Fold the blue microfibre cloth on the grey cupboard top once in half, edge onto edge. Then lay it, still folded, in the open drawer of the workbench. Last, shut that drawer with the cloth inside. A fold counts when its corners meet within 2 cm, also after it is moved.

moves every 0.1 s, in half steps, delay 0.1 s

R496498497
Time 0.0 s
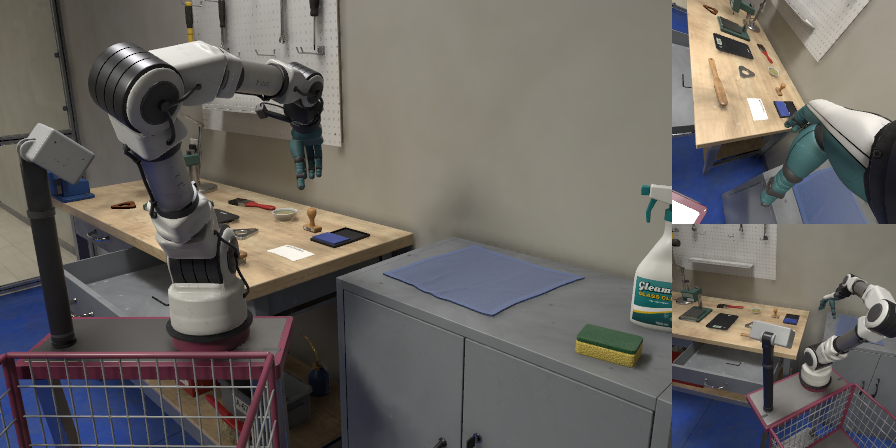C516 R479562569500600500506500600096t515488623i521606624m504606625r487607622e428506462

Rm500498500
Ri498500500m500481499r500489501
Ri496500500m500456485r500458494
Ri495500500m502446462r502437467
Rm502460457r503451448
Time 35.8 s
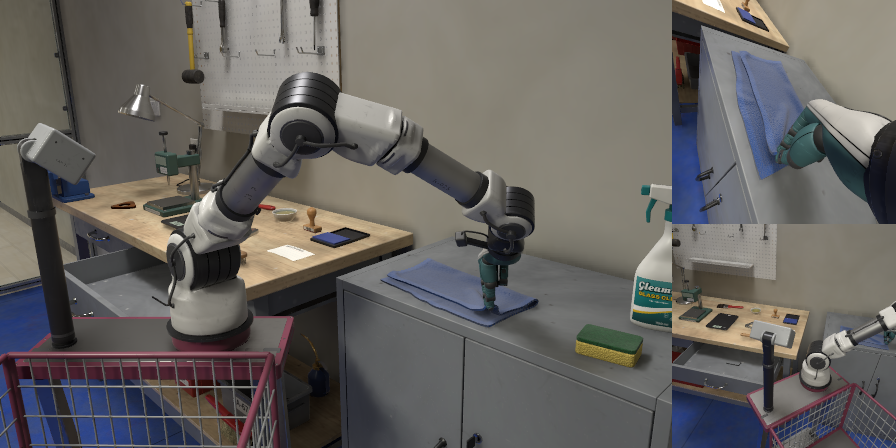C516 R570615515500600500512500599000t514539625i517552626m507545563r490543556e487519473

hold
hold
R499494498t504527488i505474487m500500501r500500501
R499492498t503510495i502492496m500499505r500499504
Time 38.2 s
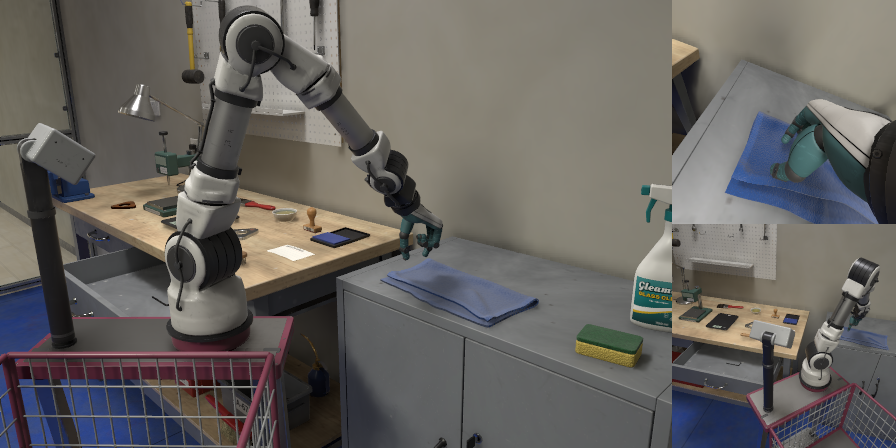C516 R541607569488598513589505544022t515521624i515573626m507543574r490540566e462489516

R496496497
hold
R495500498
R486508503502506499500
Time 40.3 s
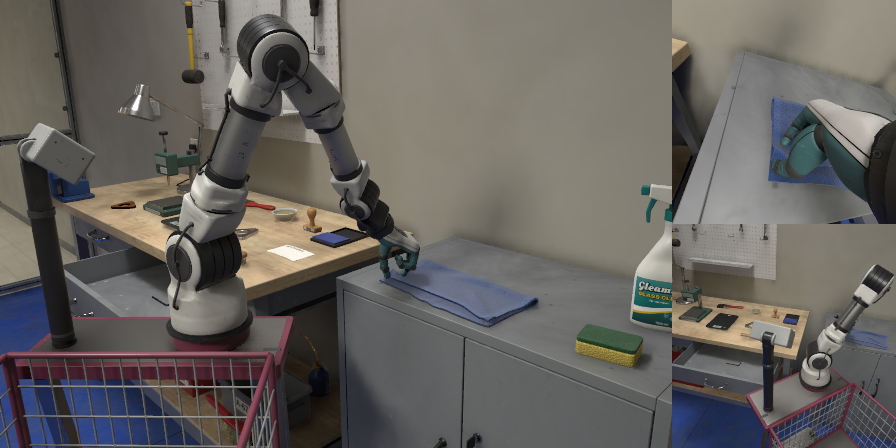C516 R530620573490597521595503530014t515527624i515567626m507543574r490540566e472495505

Rt499504500i500494500
Rt500504500i501493500
Rt500504500i501493500
Rt500505500i501493500
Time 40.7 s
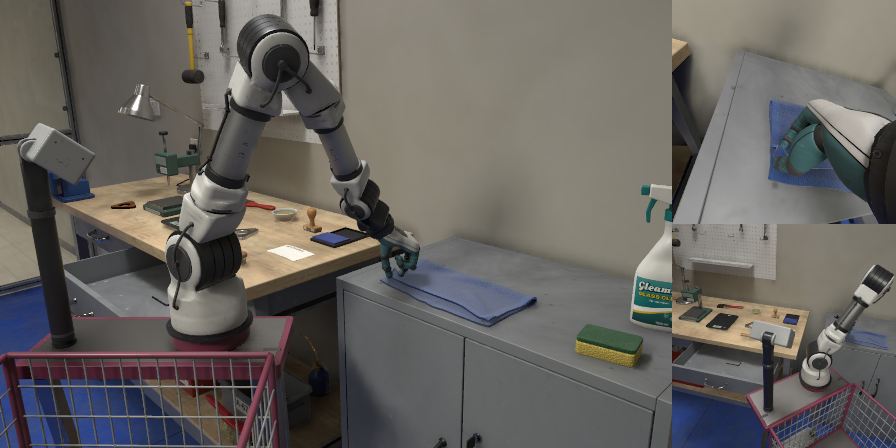C516 R530620573490597521595503530004t515532624i516559626m507544574r490540566e472495505

Rt500505500i501493499
Rt500505500i501492499
Rt500506499i501493498
Rt500507499i500498499
Rt500504499i500496499
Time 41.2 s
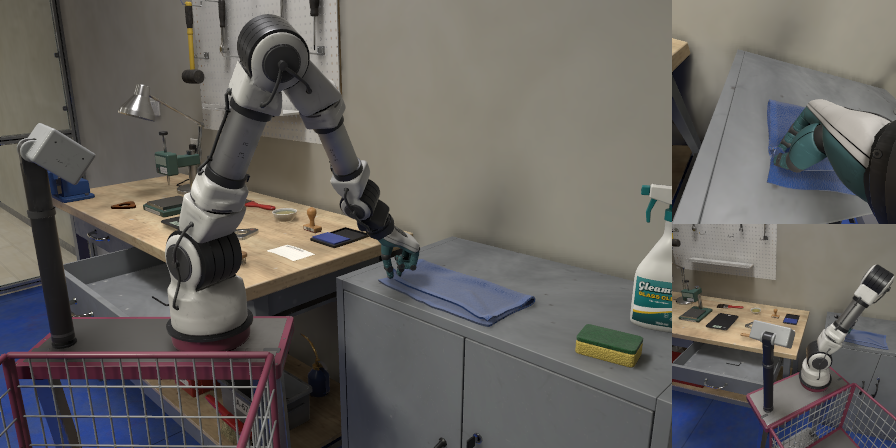C516 R530621573490597521595503530000t515535625i517554626m507544574r490540566e472495505

Rt501514495i502486495m500500499r500500499
Rt503524490i505475489m500500497r500500497
Rt504531486i506469484
R497496499m500500497r500500497
R497486499m500500497r500500497
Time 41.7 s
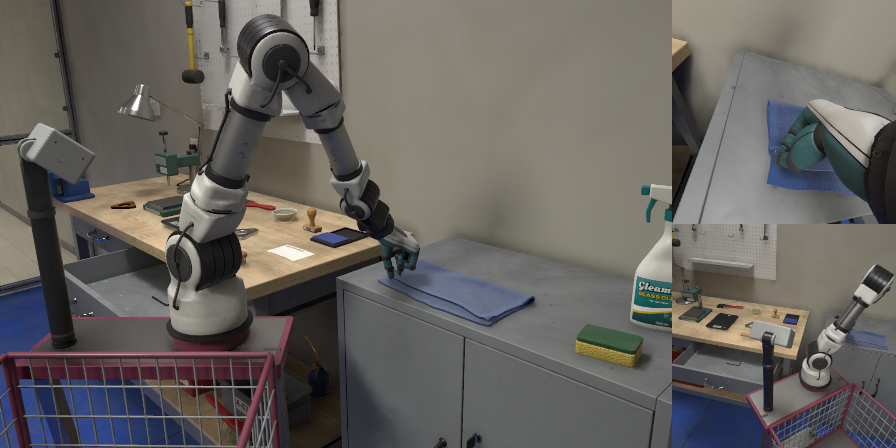C516 R530621573490597521595503530000t515537625i516553626m507544572r490540564e472495505

R497474499m500500497
R496464497m500500497r500500497
R496460497498500501500m500500497
R496456497496500506500m500500497r500501497
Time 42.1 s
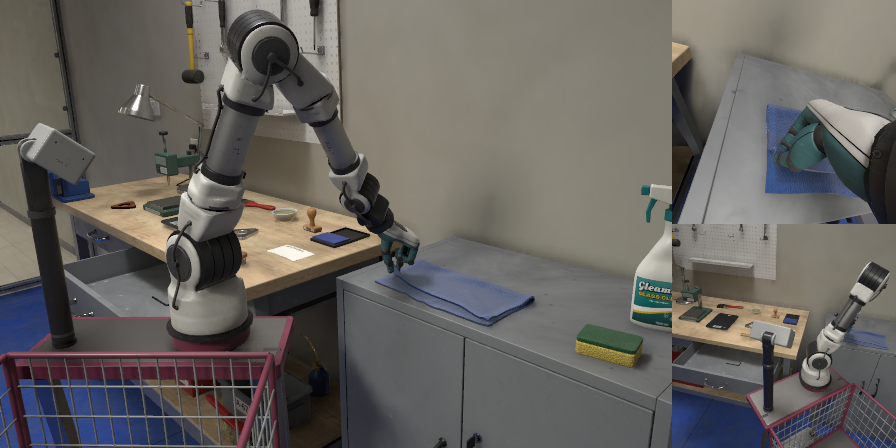C516 R530616573490597521595504530000t515537625i517553626m507544568r490540560e466492508

R496452500497500511500m500500497
R497450499498500510500m500500497r500501498
R496454497497500508500m500501498r500501498
R496472497
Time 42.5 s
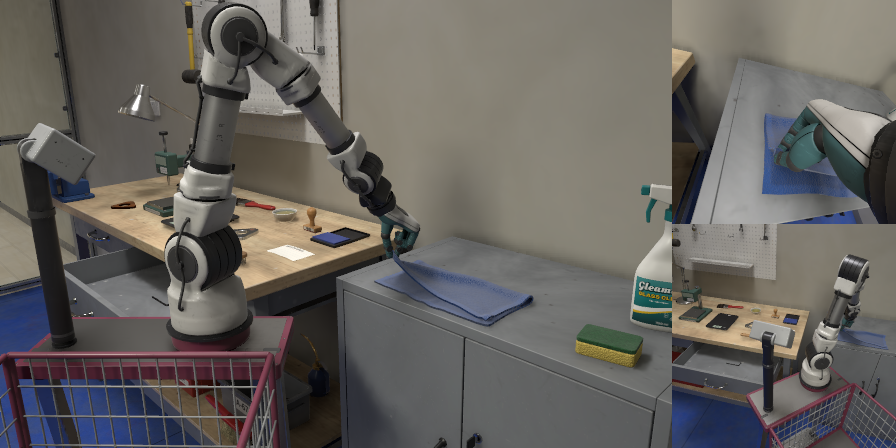C516 R529607574484597519595510530000t515537625i517553626m507544564r490541557e452486524

R496490497499500503500m500501499r500501499
hold
hold
hold
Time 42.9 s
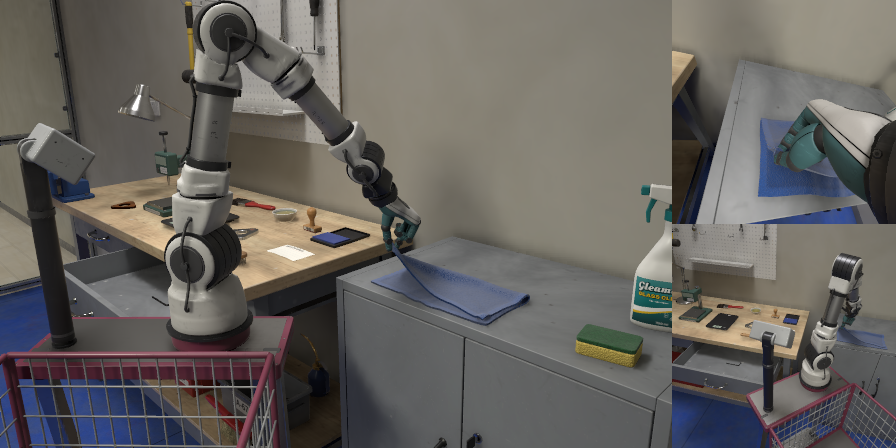C516 R529604573482597518595513530000t515537625i517553626m507545563r490543556e449486527

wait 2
R488500495499502503500
R479504490498502505500
R476516488498502505500
R480528488499504503500
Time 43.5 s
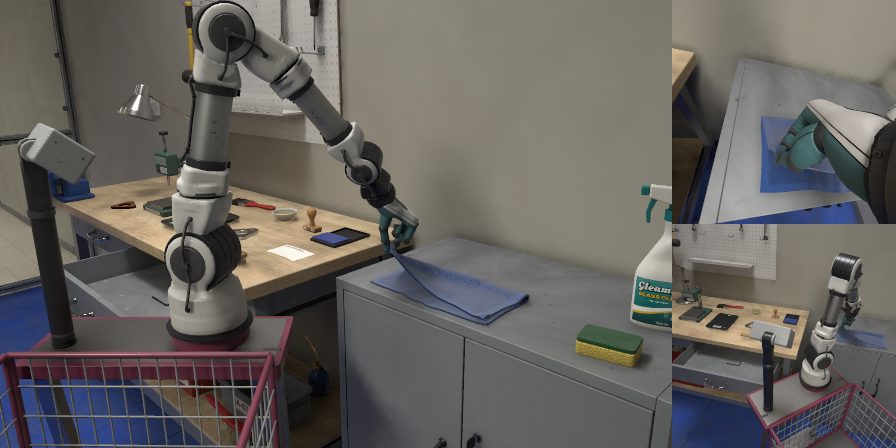C516 R527605573480596517595515529000t515537625i517553626m507545563r490543556e448485527

R481536489499504503500
R484536490499504503500
R485536492499504503500
R488534495500504500500
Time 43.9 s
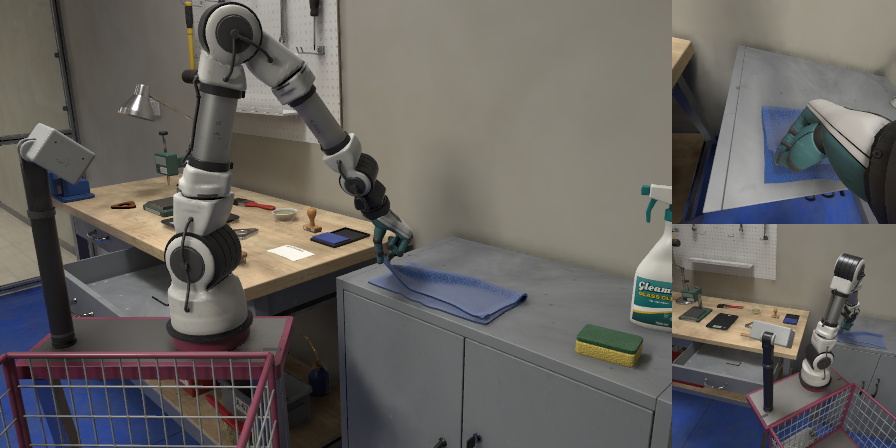C516 R523612571478596517595517526000t515537625i517553626m507545562r490543556e452486526

R491520496
hold
hold
hold
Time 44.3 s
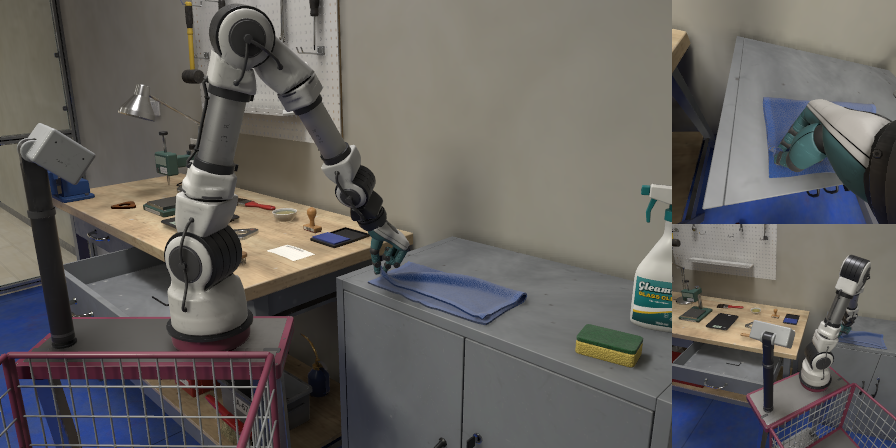C516 R522617570478596517595517524000t515537625i517553626m507545562r490543556e457487523

R499494498i505471485
Rt502520492i503482492m500499503r500499502
Rt501500498i500503498m500498507r500498506
Rt500486500i498519500m500500508r500499507
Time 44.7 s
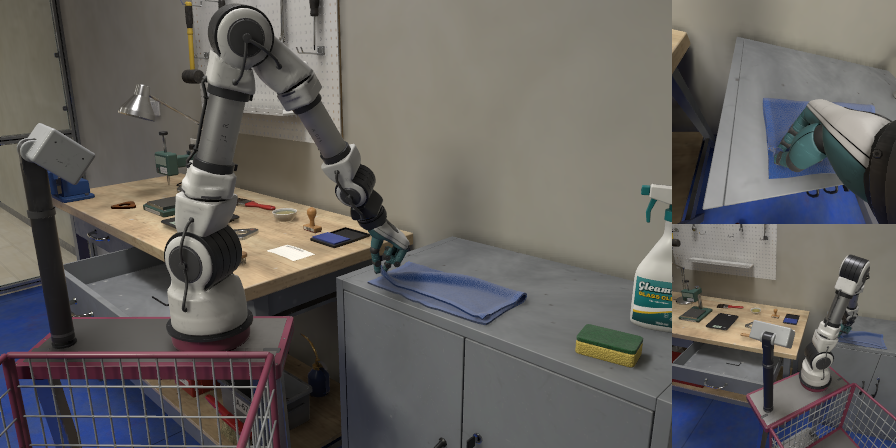C516 R522617570478596517595517524000t515537625i517553626m507545563r490542556e456487523

Rt500484500i498520499m499501507r500500507
R496492497t500485501i498517500m500500505r500499505
R496474497t499494500i499506500m500499503
R501458497t500499500i500500501
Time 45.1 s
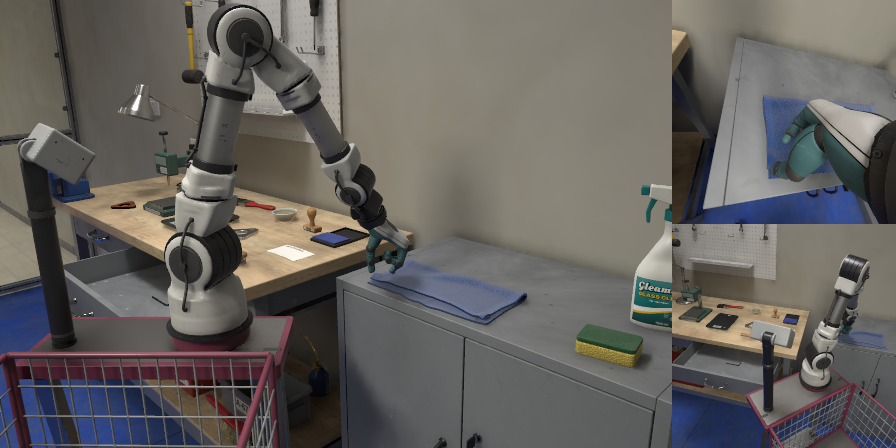C516 R522616570478596517595517524023t515521625i515574625m506544573r490540565e456487524

R512450492499490498500i500498500
R522452482497476495500
R538462474497462490500
R549472468496450488500
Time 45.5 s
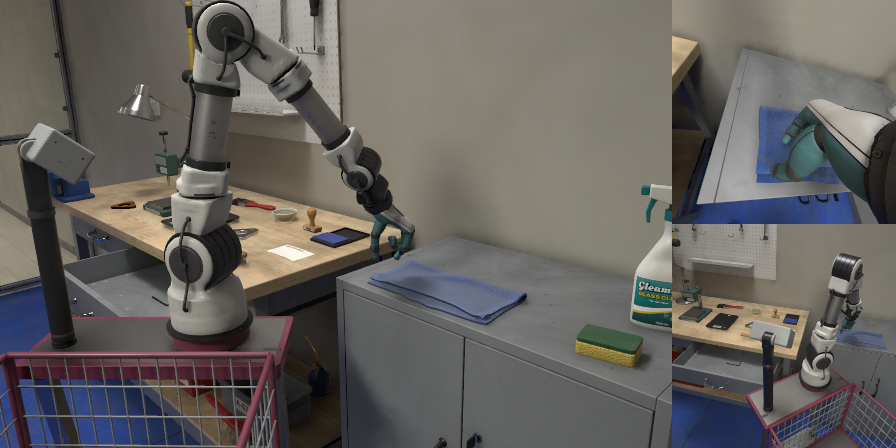C516 R525608569479597515594516532022t515521625i515572625m506543574r490540566e448485526

R555478463495444487500
R556480460495444487500
R557482458495446487500
R558486455495444487500e557522444
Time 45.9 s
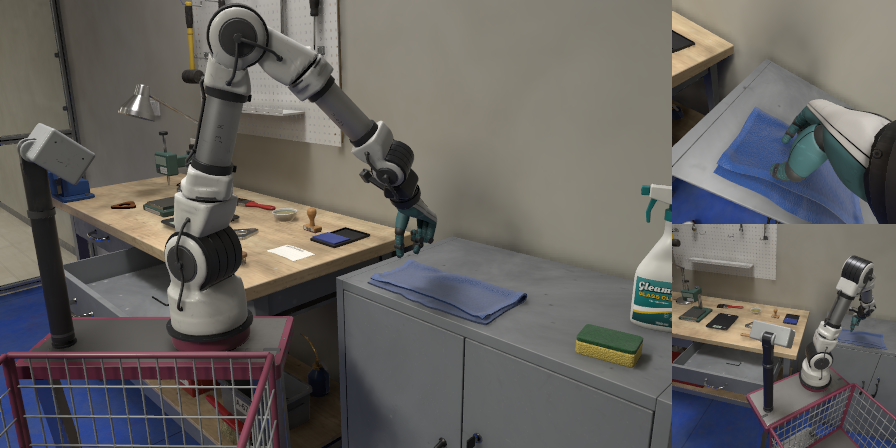C516 R538603560485599503573509568022t515521625i515572625m506543574r490540566e456487519

R557488453498442487500
R556490451501444493500
R552492451502444495500
R552494449502444495500
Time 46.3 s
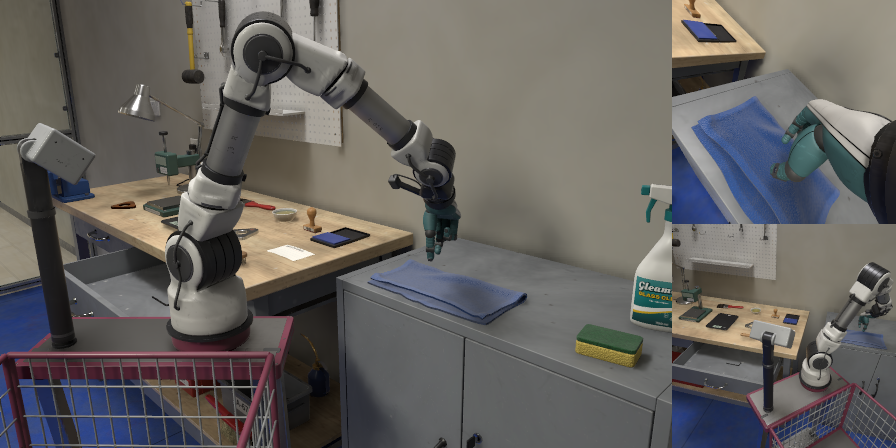C516 R549601552492600497544506590022t515521625i515572625m506543574r490540566e468493507

R555496445502442495500
R556496442501444497500
R556496442501444497500
R556498442502444495500
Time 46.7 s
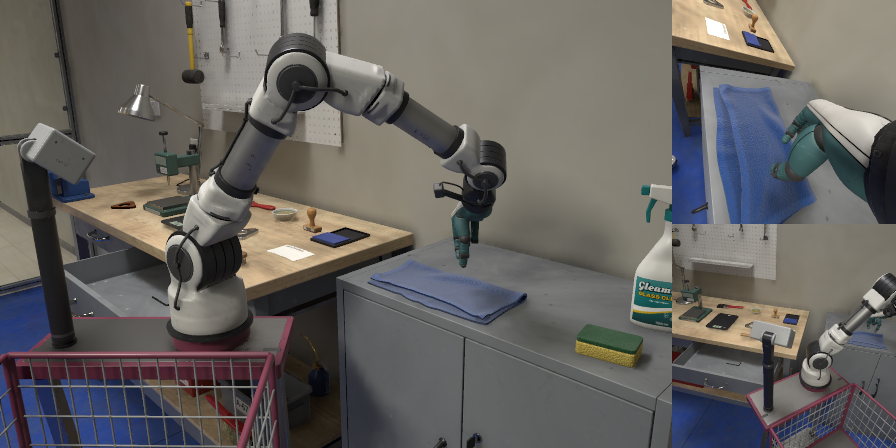C516 R562600539497600496499504600022t515521625i515572625m506543574r490540566e483503497

R550498448502450495500
R539498458501460497500
R521496476500478500500
hold
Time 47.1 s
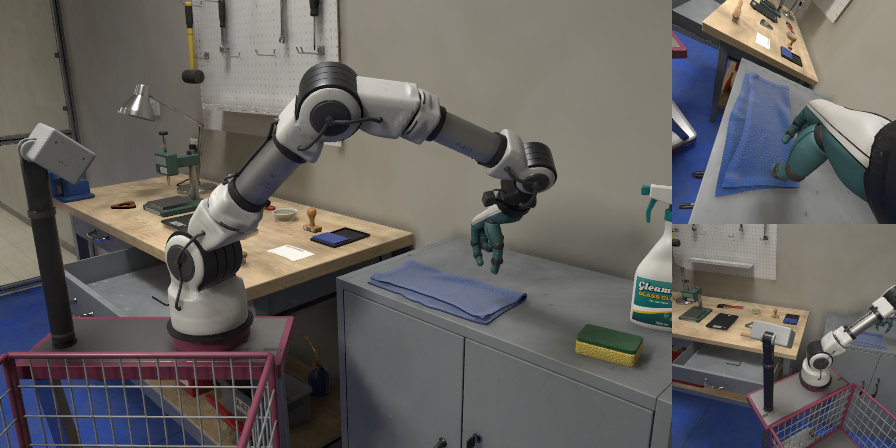C516 R573601529501600497466503594022t515521625i515572625m506543574r490540566e495515490

R497496499499500498500
hold
R499496498500500500500
hold
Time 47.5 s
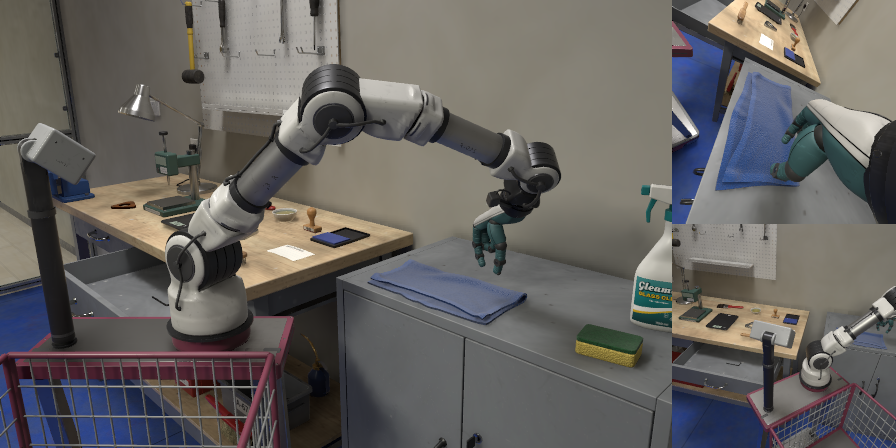C516 R573601529501600497465504594022t515521625i515572625m506543574r490540566e497516490

hold
R496498497
hold
Rt500499500i500502501m500500501
Rt500492501i501510502m499501512r500499505
Rt500481501i500521501m498510532r499502526
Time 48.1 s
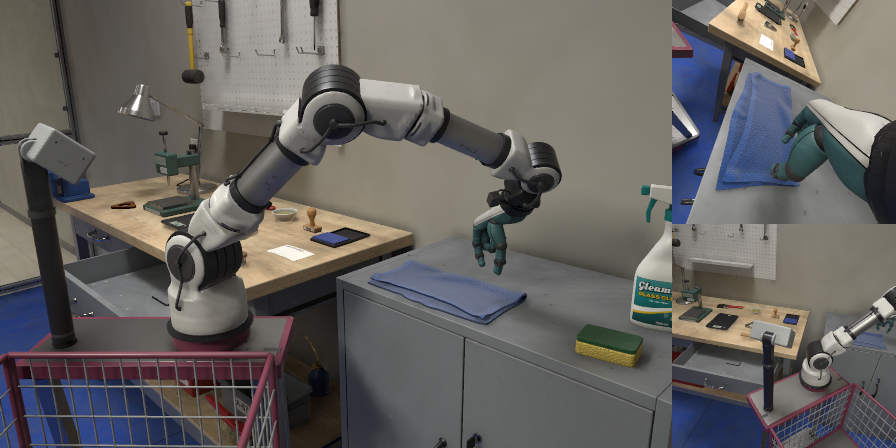C516 R573601529501600497465503594023t515520625i515574626m506543575r490540566e497516490

Rt500473499i503523499m497538546r498529551
Rt500475497i504519498m498559536r498557548
Ri505513497m500551516r499557526
Rm501524501r500533505
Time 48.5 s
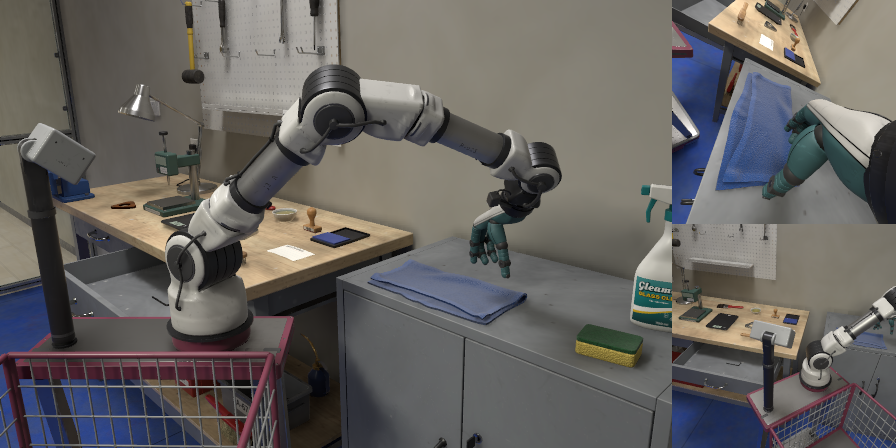C516 R573601529501600497465504594089t515491624i519601625m503590626r488580623e497516490

Rm500509499r500516498
Rr500509498
hold
hold
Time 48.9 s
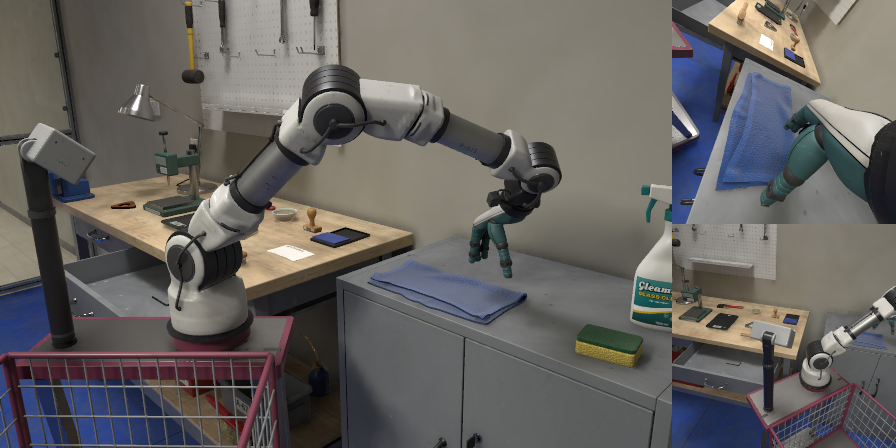C516 R573601529501600497465504594096t515488623i521602626m504606625r488605622e497516490

hold
R504512494505492502500t500509502i500499500m500494500r500495500
R507528487511484503500t500518502i500491500m500487501r500487500
R510540484513480507500m500487500r500488500
R510542484513478507500t500511500i501493499m500488500r499488500
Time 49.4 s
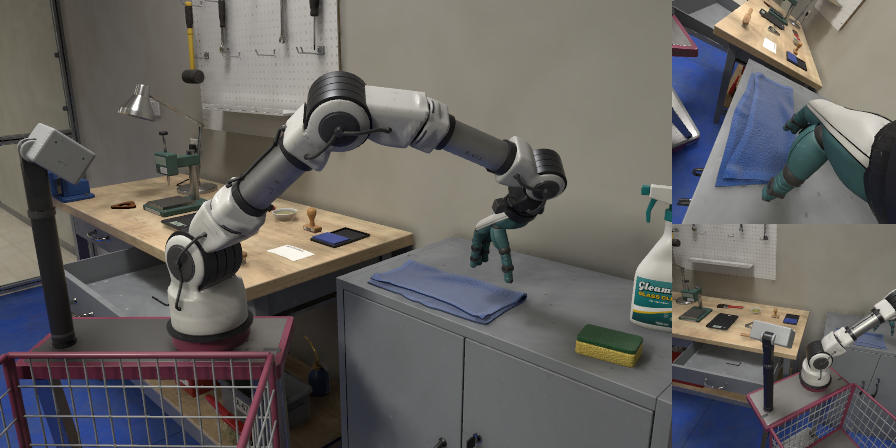C516 R574604528500600500460500592087t515496624i520597627m504600625r488600621e500520488

R511546486511484503500t500510500i501492499m500488500r499488500
R507546487505492502500t500512500i500490500m500488500r500488500
R503542492503496501500t500511500i500489500m500488500r500488500e520536487
R502534495t500508500i500489500m500495500r500495500e515528490
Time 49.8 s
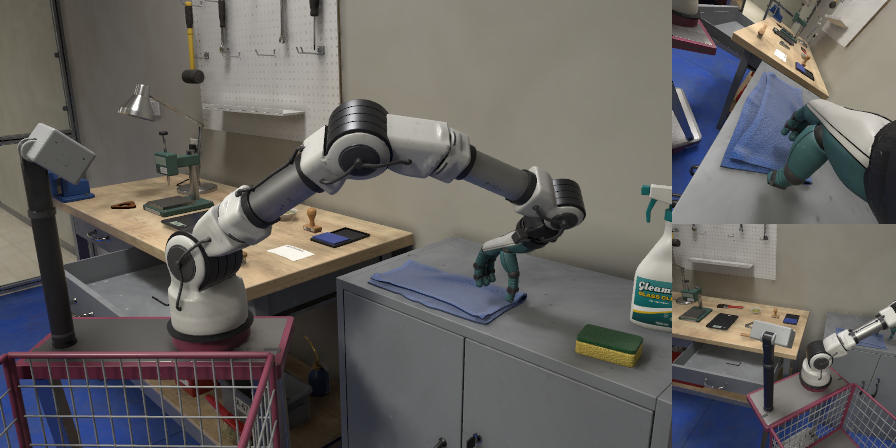C516 R576614525496600507450492586057t515512625i521585626m504583625r487584621e507531485

R500530496t500502500i500495500m500495500r500495500e512522494
R499526498t500498500i500499500m500499500r500497500
R497514499t501506498i500496499m500496499r500494500
Rt500500499i500499500m500499500r500497500
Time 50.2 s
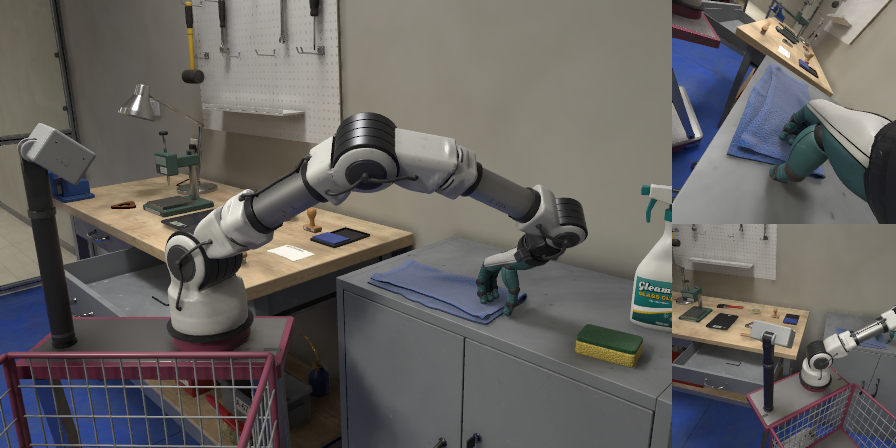C516 R576621525496600508449491586043t515518625i521576626m504576625r487576622e510535483

Rt501509499i500494499m500497500r500496500
Rt501516497i500490498m500495499r500497500
Rt501517497i500490498r500497500
Rt502521494i499486497m500492498r500496500
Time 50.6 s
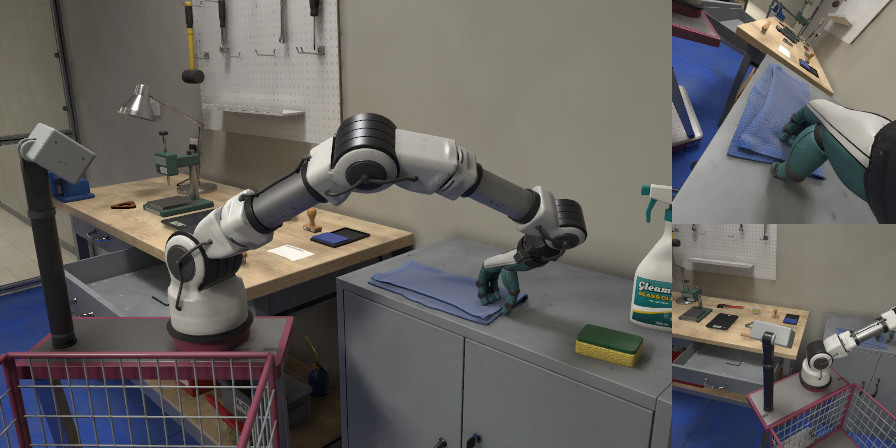C516 R576621525496600508449491586031t516526623i521571625m504573625r487571622e510535483

R498502496t501517494i499487497m500492499r500496500
Rt501513495i500488497m500493499r500495500
R498502496t501509497i500489498m500494500r500496500
Rt501510497r500496500
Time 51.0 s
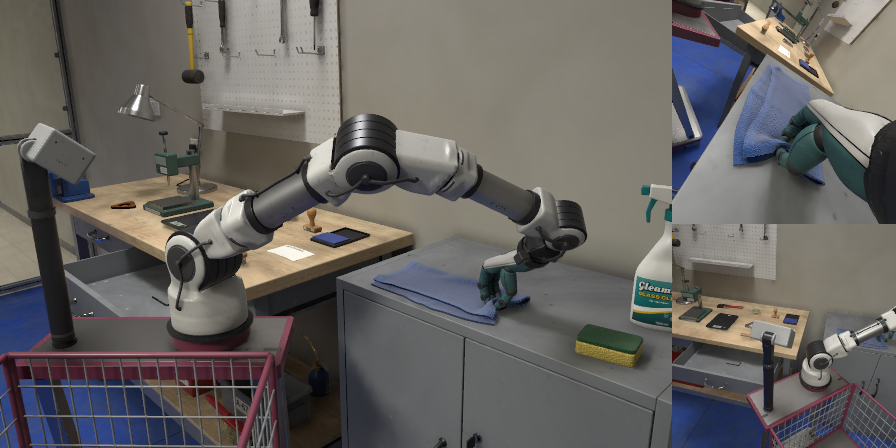C516 R576621525496600508449491586006t517543619i521562623m504565623r487566621e510535483

Rt501511496i499488497m501495500r500497500
Rt501513495i499487496m501494499r500496500
Rt501514495i500486496
Rt501514494m500494499r500497500
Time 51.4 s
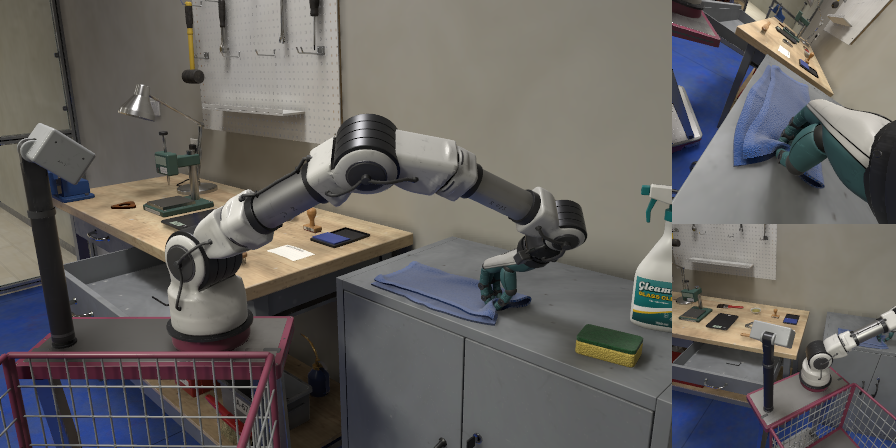C516 R576621525496600508449491586004t517542620i520561624m504561623r488561621e510535483

Rt501515494i500485496
Rt501516493i499485495m500494498r500498500
Ri499485495m500493498r500498500
Rt501517492i499484494r500498500
Rr500498500
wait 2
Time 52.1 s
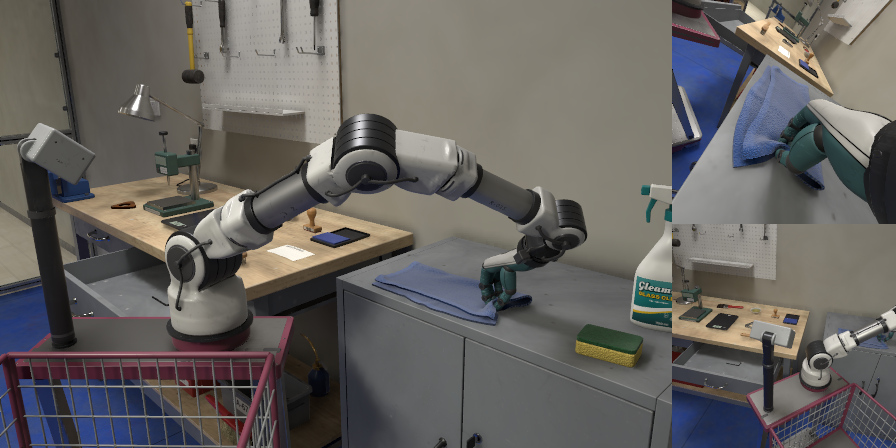C516 R576621525495600508449491586002t517542621i521560625m504559624r487556621e510535483

Rt501518492
R498502496
R496492497497500499500r500499500
R494478501m500493498
R491464505496500497500i499483494
R489454505496500497500r500499500
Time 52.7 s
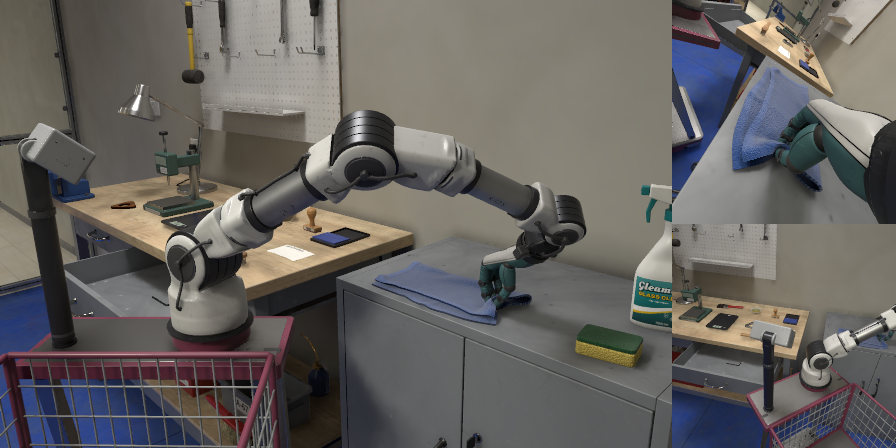C516 R576620525496600507449492586002t517542621i521560625m504558624r487555621e509534484

R491454505496500497500t501519492
R493462504m501494497r500499500
R495478503t502520491i499483493m501493497r500499500
R497490499i499482493r500499500
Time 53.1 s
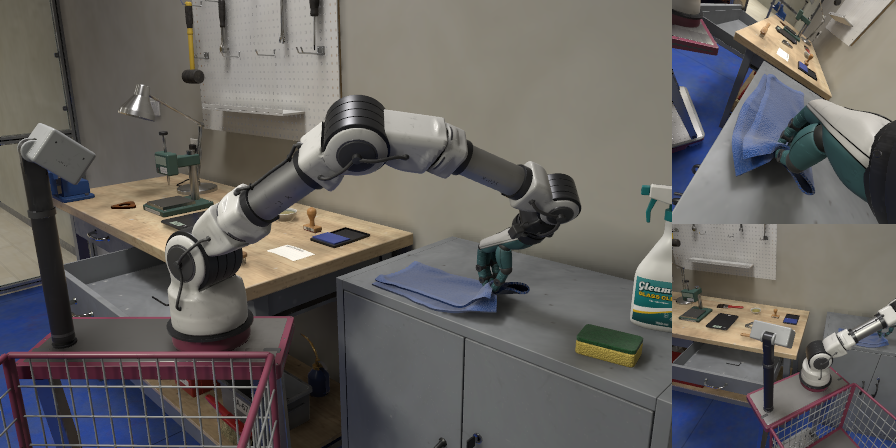C516 R575611527497600505449495586001t517542622i520560625m504558625r487554621e506528486

hold
Rt502520491
hold
R496494500r500499500
R488478506496500497500
R478458518494502496500
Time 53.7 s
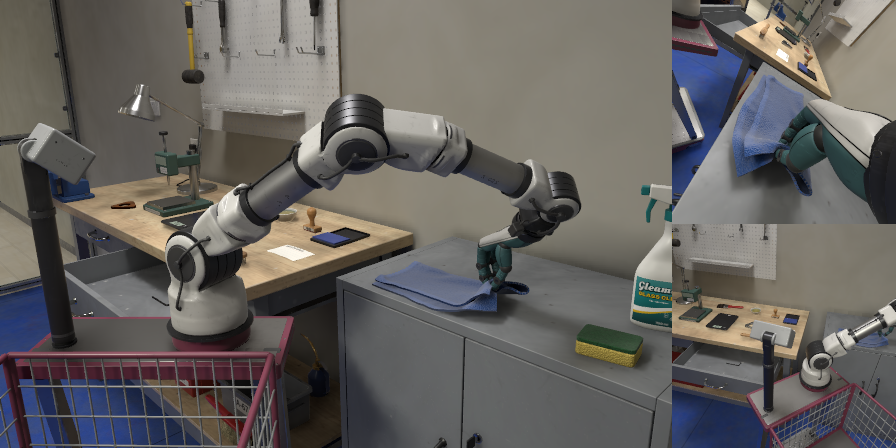C516 R574610527497600505449494586001t516542622i519560625m504558625r487553622e505528486

R464436532491500496500
R455418539489500492500
R449404546487500491500
R447398550487500491500
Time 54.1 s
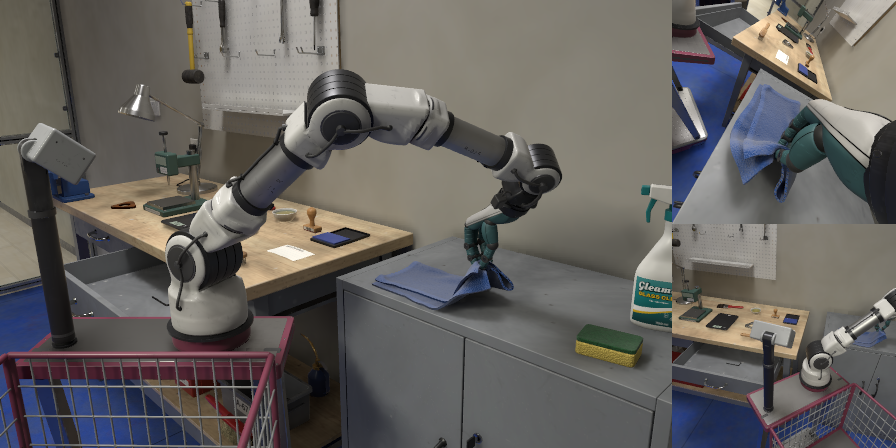C516 R568599533501600498449502586001t516542622i519560625m504557625r487552621e497516492

R447394559485500492500m500493497
R449396559485500492500
R456396567487500491500i501482493e444454553
R461398569487500493500t502521490m501493497e455464548
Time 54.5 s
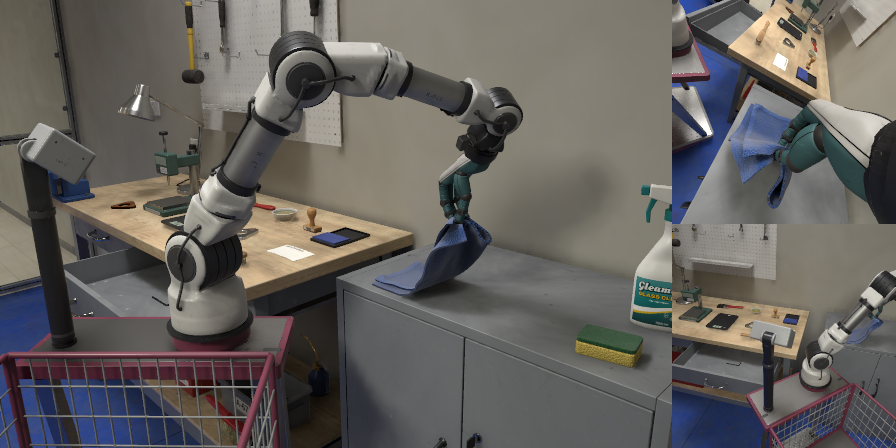C516 R558577545507599487450515585001t516542622i519560625m504557625r487552621e482501504

R466398578487498493500e465474551
R470400583487498493500e477482552
R474406585487498493500i498482493e491490547
R475408591489498492500
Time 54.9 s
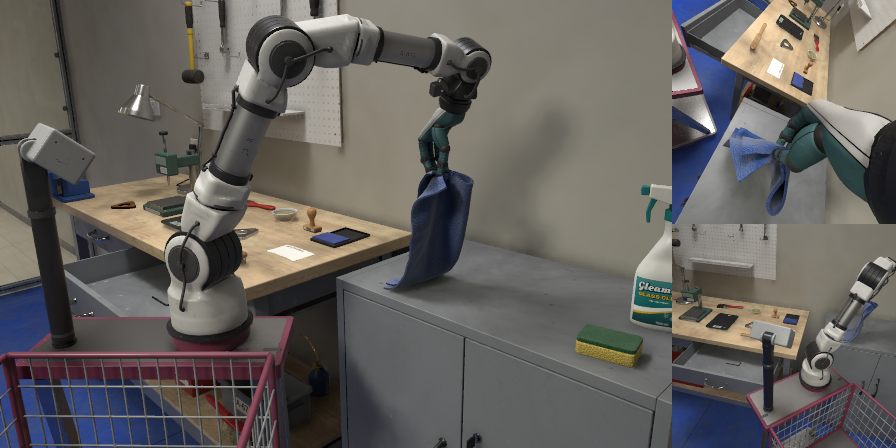C516 R552557561513597478450526583001t518541622i522559625m504556625r487552621e474494514

R469416599489498492500t501522490m500493497
R462428602489498492500r500499500
R451436610491496496500i499482493
R442446615496496497500
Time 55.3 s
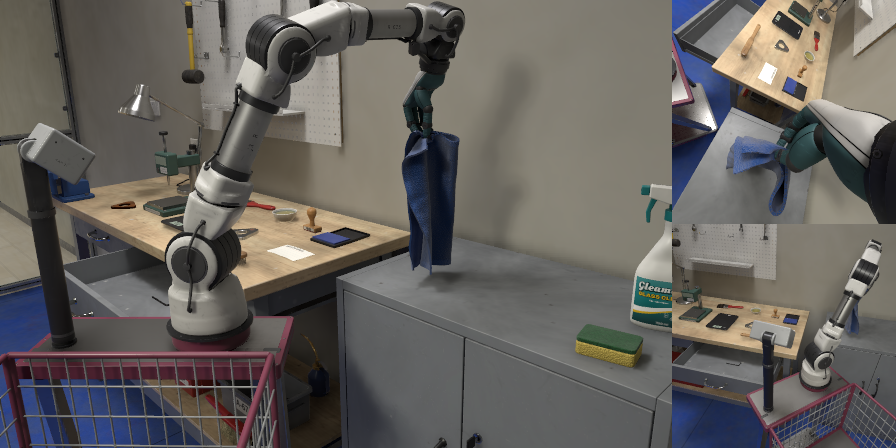C516 R546539581519594470451535580001t517541623i521559625m504556625r487552621e474493525

R434460617499496498500
R425468621500496500500t501523489
R419476622500496500500e511512557
R417482619502496499500e509514558
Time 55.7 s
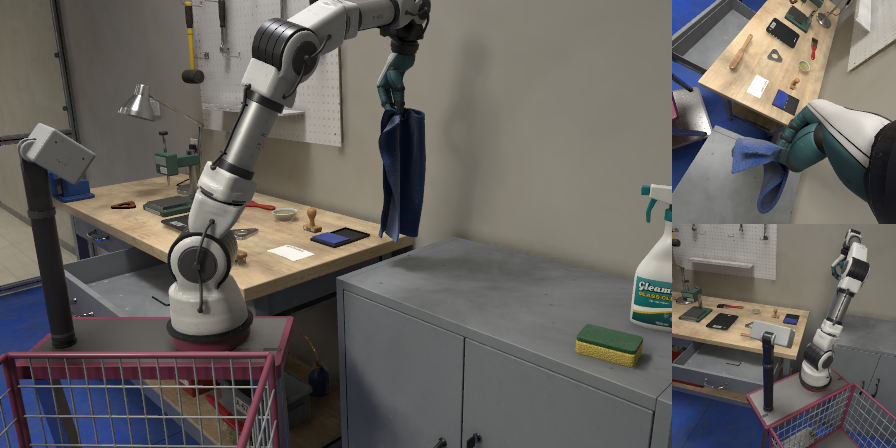C516 R533530607521593468449538577001t517541623i520559626m504556625r487551621e475495537

R406484615502496499500
R396484609503496501500
R388486597504496503500
R380490586504496503500
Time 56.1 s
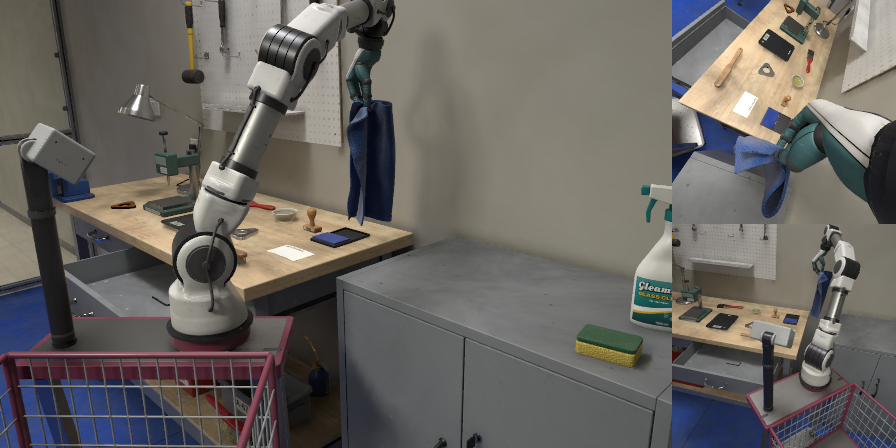C516 R514528632522593469447538576001t517541623i520559626m504556625r487551621e475497550

R372492574506496504500
R366492564507496505500
R364494551507498505500i500481493e466490513
R358496548507498505500e465490511
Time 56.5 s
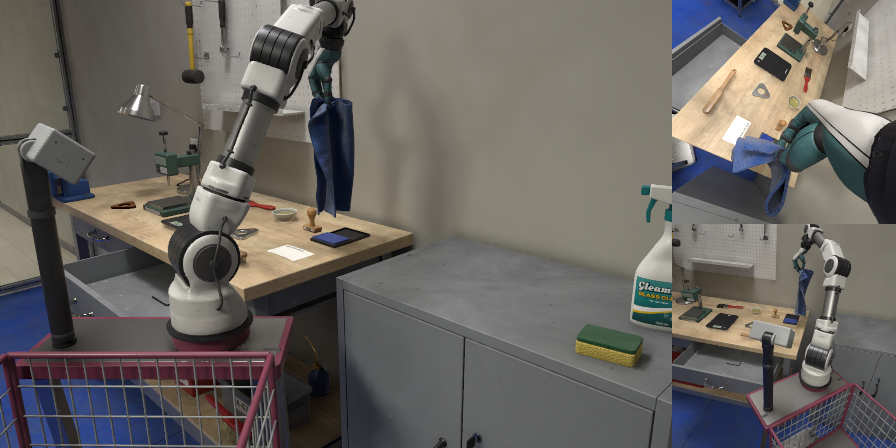C516 R488526649520594473444534575001t517541623i520559626m504556625r487551621e469496558

R356496544510496506500m501493497e464492514
R358496543508496507500t500524489r500499500e465496520
R358496543507498505500m500493497e467500528
R358498543507498505500
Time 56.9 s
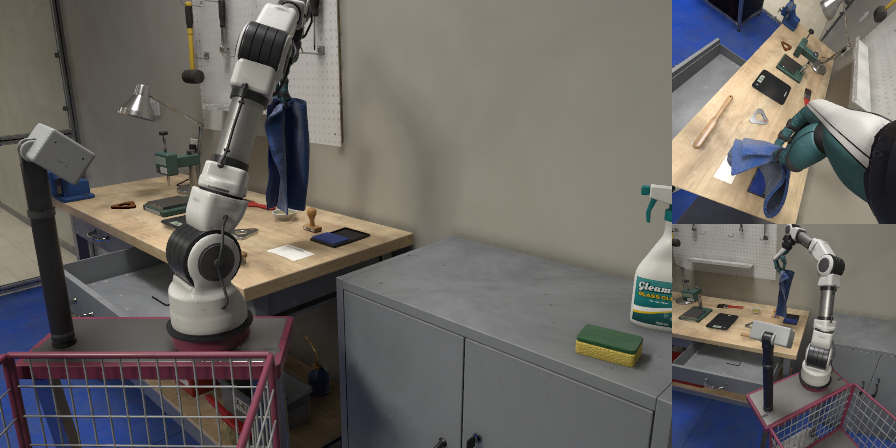C516 R458526660517596478441528576001t519541623i524558626m505555625r487551621e461494561

R356500540508496507500
R354502536508496507500i496481492
R354504530508498507500
R357506523510498506500
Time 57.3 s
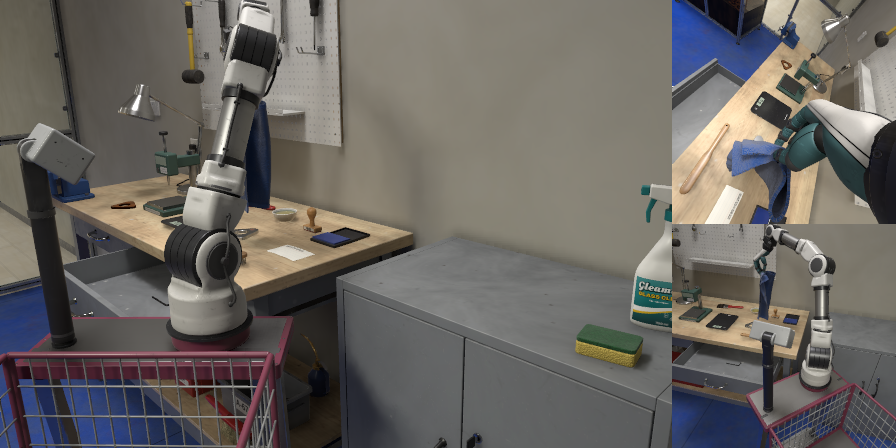C516 R428527670513598483438522576000t519541623i524558626m504554624r487551621e454495568

R358510516510498506500
R359514509511498508500e466504522
R360518504509498509500
R363518500509498509500
